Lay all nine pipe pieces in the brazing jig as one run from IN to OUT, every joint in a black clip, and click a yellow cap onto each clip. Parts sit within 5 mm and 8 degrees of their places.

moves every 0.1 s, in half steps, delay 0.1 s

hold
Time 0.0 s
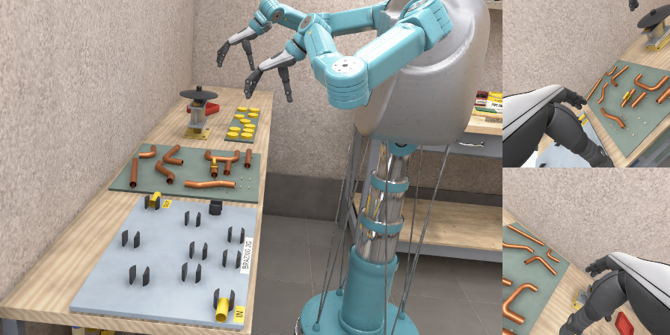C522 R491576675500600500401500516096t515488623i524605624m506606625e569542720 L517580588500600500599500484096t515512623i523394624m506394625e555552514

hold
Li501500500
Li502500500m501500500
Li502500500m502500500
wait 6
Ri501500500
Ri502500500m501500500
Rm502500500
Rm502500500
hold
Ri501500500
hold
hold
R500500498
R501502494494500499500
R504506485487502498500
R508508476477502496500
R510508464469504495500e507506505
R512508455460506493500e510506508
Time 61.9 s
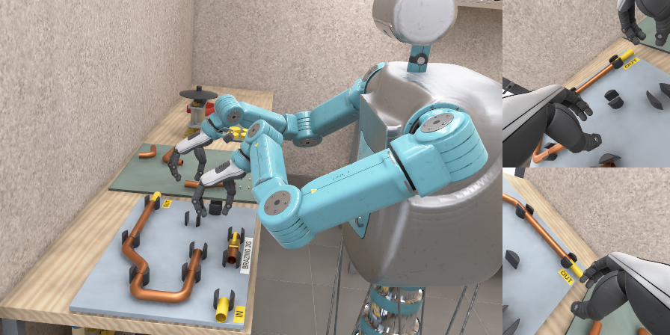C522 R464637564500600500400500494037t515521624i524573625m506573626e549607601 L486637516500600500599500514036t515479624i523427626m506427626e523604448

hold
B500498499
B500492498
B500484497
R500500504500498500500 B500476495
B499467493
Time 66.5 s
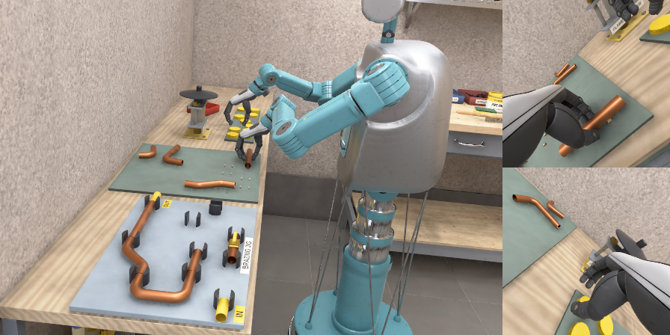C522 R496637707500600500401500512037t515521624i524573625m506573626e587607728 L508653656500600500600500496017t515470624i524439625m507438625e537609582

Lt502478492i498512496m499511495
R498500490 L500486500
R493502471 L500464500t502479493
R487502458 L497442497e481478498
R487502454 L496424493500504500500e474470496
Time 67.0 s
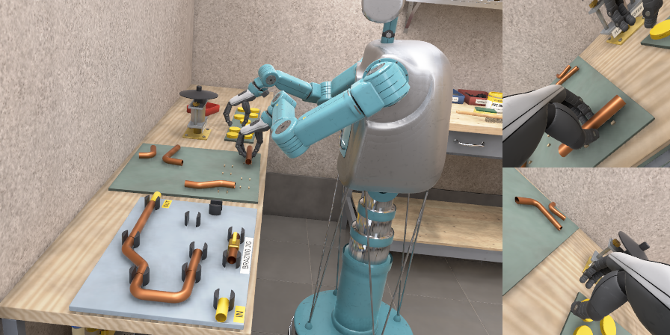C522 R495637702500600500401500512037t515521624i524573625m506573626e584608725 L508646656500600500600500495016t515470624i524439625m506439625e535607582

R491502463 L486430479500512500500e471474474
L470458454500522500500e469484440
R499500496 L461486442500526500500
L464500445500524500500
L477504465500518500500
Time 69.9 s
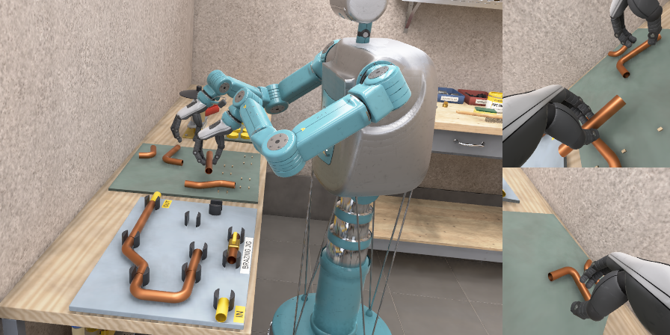C522 R453637649501600500402501482037t515521624i524573625m506573626e530609699 L476637599500600500600500505016t515470624i524439625m506439625e526603532

hold
hold
R469500508 L494500476500510500500
R435500516 L483500445500522500500
R398500526 L474500410500536500500
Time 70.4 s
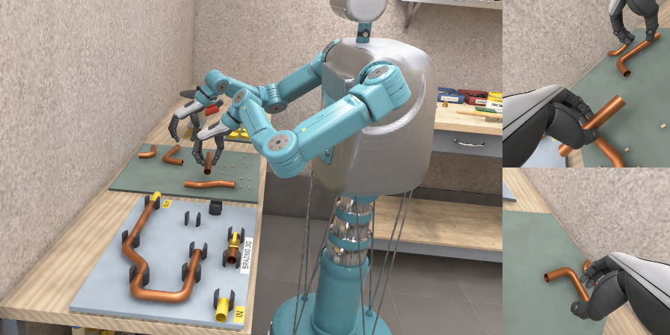C522 R449637650500600500402501482037t515521624i524573625m506573626e529609698 L475637596500600500600500500016t515470624i524439625m506439625e527603530

R378500530 L467500388500548500500
R388498531500500502500 L466498376500552500500
R414498523 L466498378502550498500e541452396
R455498513 L472498400502542500500
R484500505 L479496427502530500500
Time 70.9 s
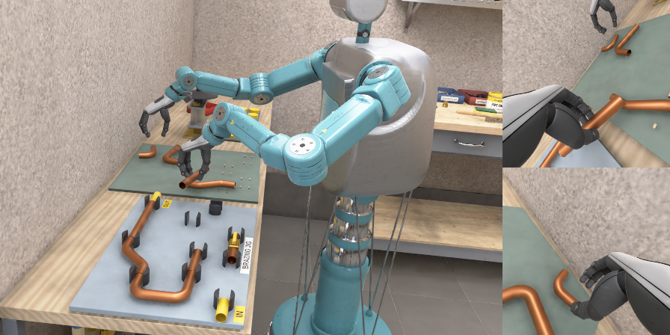C522 R423637656501600500402501481037t515521624i524573625m506573626e514597685 L467637564500600501590500456016t515470624i524439625m506439625e537593499

L488498461500516500500
hold
hold
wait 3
L502502502
hold
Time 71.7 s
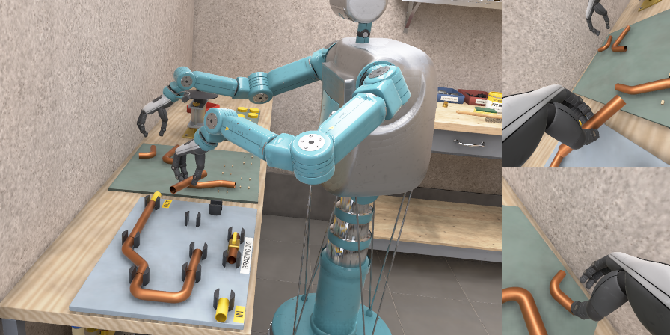C522 R423637656500600500402500481037t515521624i524573625m506573626e514597685 L465637559500600500587500450016t515470624i524439625m506439625e539592497

hold
hold
R500522500
R500544500500502500500
R500558498
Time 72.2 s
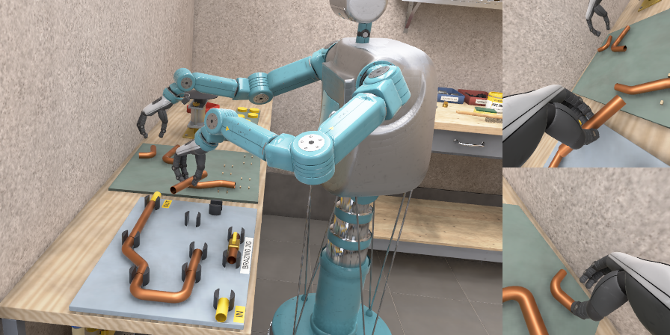C522 R423642656500600500402500482037t515521624i524573625m506573626e514598685 L465637559500600500587500450016t515470624i524439625m506439625e539592497

R500558498t500503500i500497500m500497500
R502550500t500505500i500495500m500494500 Lt501478493m500510496
R502540500t500505500i500495500
R500522500t500504500i500495500m500494500
Rt500504500i500495500m500494500
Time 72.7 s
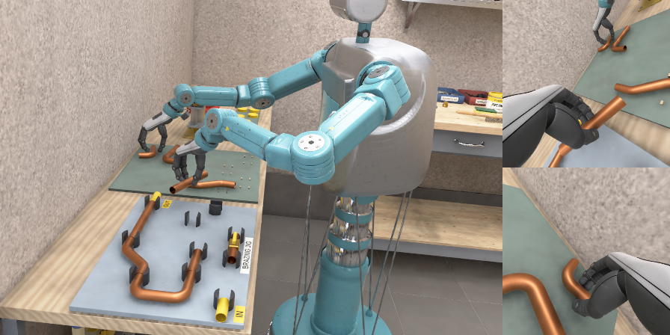C522 R423653656500600500402500482026t515526624i524567625m506566626e515601682 L465637559500600500587500450016t515470624i524439625m507438626e539592497

Rt500504500i500495500m500494500
Rt500504500i500495500m500494500
Rt500499500i500495500m500499499
Rt500501500i500499500m500498499
Rt501510498i499497499m500495498
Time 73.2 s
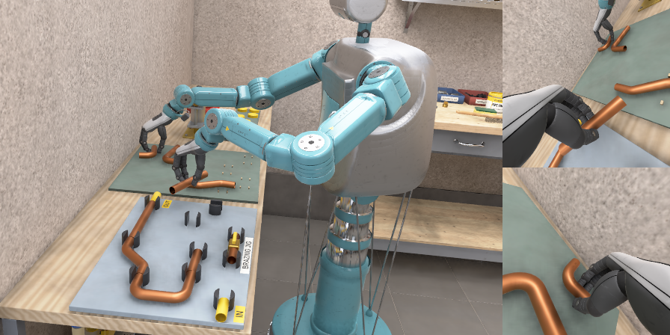C522 R423653656500600500402500482020t515527625i524562626m506562626e516601682 L465637559500600500587500450016t514470624i524439625m507438626e539592497

Rt502519495i498494498m499491497
Rt502524492i498490496m499489495
R500486500t502522492
R500464500t502523492i499489496m500488495
R500438500 Lt503478492
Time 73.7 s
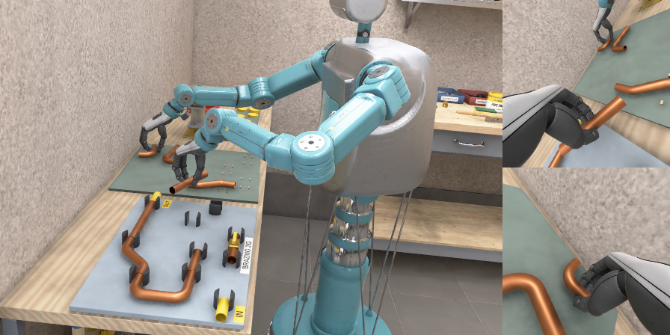C522 R423650656500600500402500482016t516530624i524561625m506561625e515601683 L465638559500600500587500450016t514470624i524439625m507438626e539592497

R502420498500496500500m499488495
R514422493500480500500
R533440486500456500500
R549466481500434498500
R560488476498418498500
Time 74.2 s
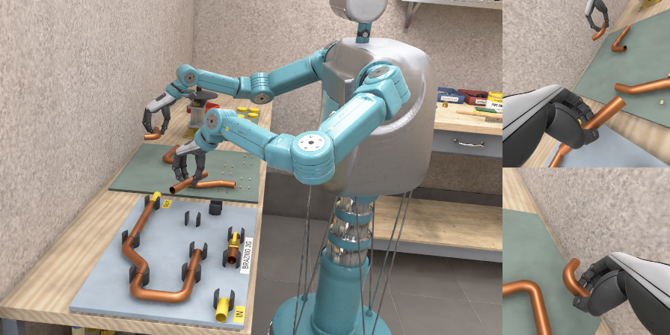C522 R429634654500600501410500456016t515530624i524561625m506561626e516598690 L465637559500600501587500450016t515470624i524439625m507438626e539592497

R564502472498408498500
R566508470498406500500
R568508470498406500500
R568506472500406500500
R568506472500406498500
